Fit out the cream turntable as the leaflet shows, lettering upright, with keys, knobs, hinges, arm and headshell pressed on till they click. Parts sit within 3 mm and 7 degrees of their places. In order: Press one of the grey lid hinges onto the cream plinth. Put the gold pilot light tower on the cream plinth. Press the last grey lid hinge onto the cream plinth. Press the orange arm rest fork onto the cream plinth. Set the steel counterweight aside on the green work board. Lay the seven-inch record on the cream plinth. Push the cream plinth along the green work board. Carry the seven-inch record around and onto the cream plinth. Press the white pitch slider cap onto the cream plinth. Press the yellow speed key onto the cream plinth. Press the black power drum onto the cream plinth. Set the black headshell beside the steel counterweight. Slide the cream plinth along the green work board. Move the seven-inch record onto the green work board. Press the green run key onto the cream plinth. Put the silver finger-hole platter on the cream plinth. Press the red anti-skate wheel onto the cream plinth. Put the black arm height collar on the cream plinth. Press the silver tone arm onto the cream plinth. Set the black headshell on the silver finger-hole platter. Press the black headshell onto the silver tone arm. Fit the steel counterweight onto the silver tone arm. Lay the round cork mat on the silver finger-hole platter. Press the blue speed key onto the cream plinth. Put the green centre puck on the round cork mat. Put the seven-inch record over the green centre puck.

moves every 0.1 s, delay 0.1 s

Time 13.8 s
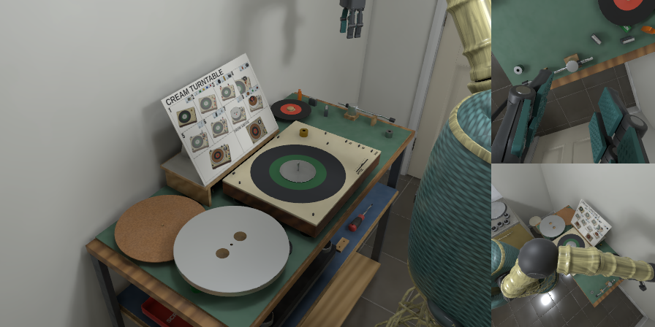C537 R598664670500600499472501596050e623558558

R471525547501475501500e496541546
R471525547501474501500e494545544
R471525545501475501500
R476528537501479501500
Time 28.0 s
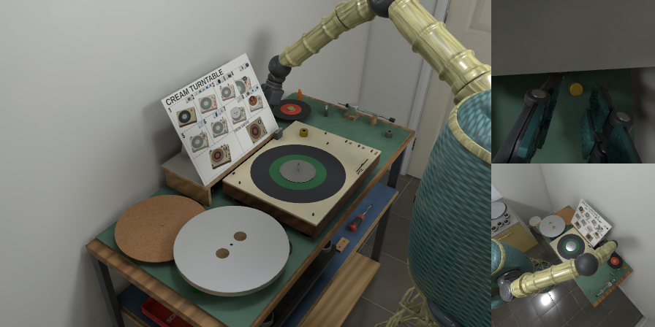C537 R515742636468592480445500584031e608611596

R500523504
R499519502
R500511500
hold
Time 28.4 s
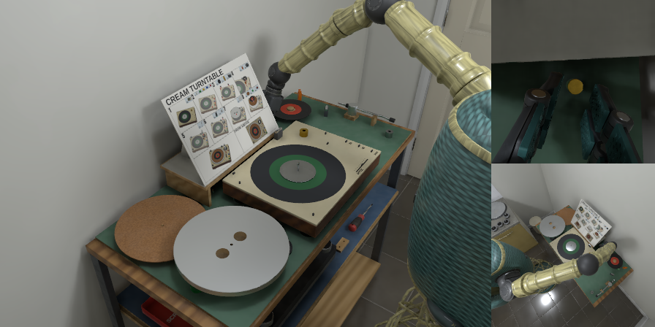C537 R515751638468593480445499584031e606616597

hold
R500500499
hold
hold
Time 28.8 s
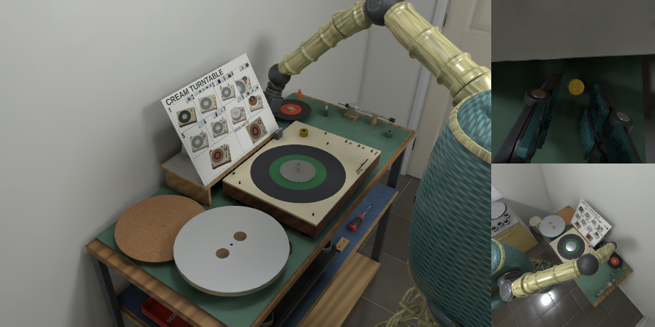C537 R515752638468593480445499584031e606617597

R500499499500500500469
hold
hold
hold
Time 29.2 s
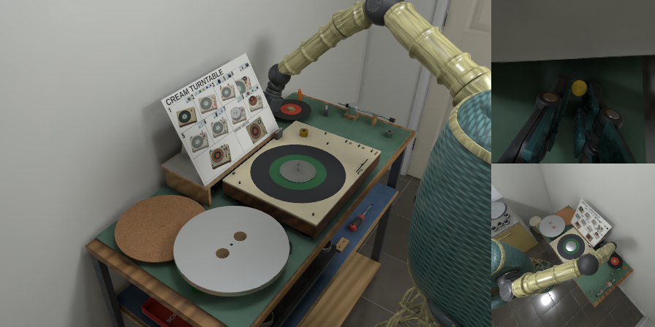C537 R515752638468593480445499584014e606617597

R503493503
R508482508
R515472506
R522467496
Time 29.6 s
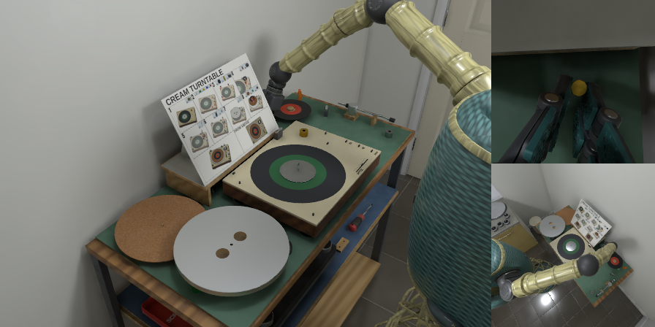C537 R517749640468593480446499584014e608615598

R526467485e521462492
R528469480
R528470478
R529471479
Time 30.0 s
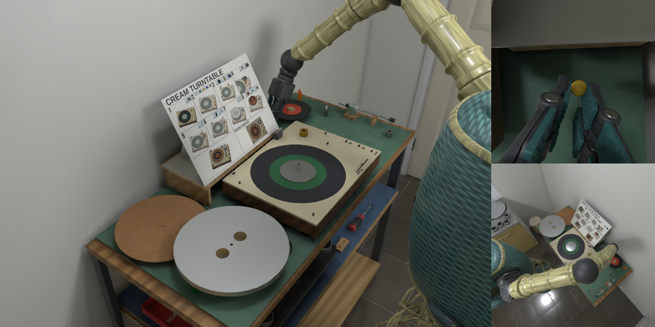C537 R527735635467593481446498584014e618599595

R529471479
R529471479
R528471478
R528471478
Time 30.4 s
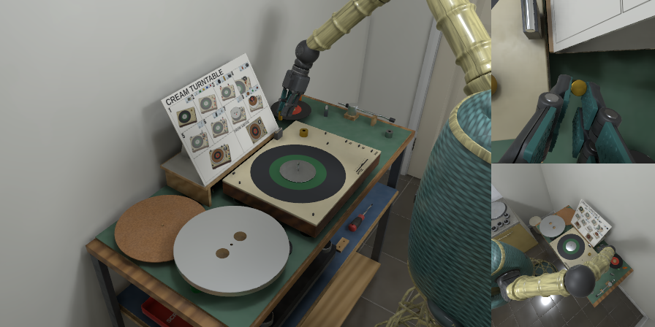C537 R540722626467592481446498584014e631584590

R527471477
R526472475e522469478
R512481469e508475478
R490495459e488485481
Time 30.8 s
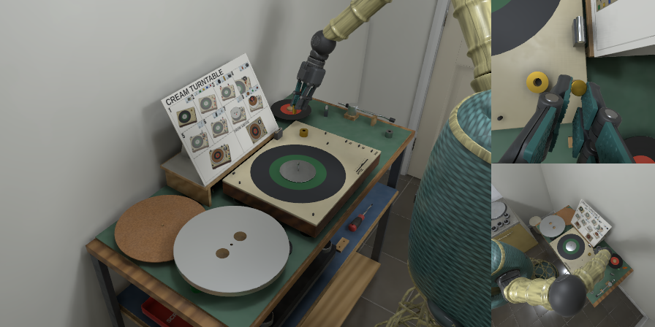C537 R551710616467592480446499584014e642571582

R472507452e472493484
R465512451500500499500e466498485
R465512450e465500485
R466511450
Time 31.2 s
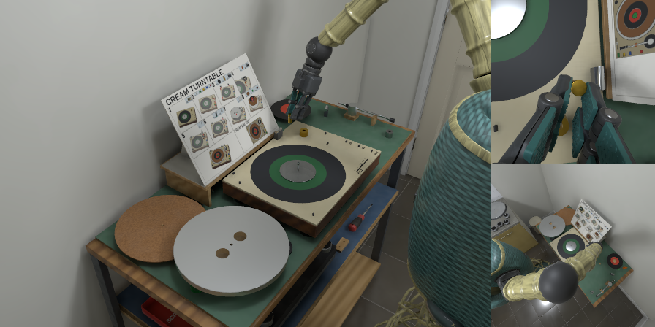C537 R542711598469593480446499584014e633567575

R466511451
R465512451
R465513451
R465512451
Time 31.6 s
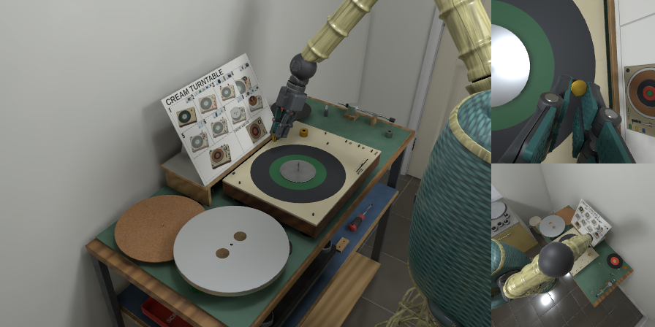C537 R527716576469593480446499584014e617568567

R466511451
R466511451e462507472
R467512453
R469511457500500500500
